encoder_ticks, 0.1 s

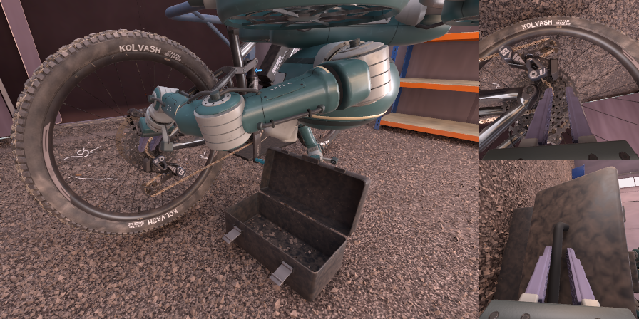R joints 0 47 -128 50 -142 -85 -107, -56 -176 210, 14 96 -24, 20 20 96, 24. L joints 72 19 -76 75 59 -49 9, 520 -19 422, 54 -47 -70, 72 69 10, 22. Torso joints 21. Camera 197 624 675, 6 -91 -41, -100 -6 -1
2051,2584,593,2620,438,1082,826,24,2871,2260,1185,2903,2721,1490,2154,22,21

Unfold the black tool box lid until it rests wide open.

2033,2654,578,2679,426,1080,793,24,2855,2168,1176,2768,2709,1537,2128,22,21
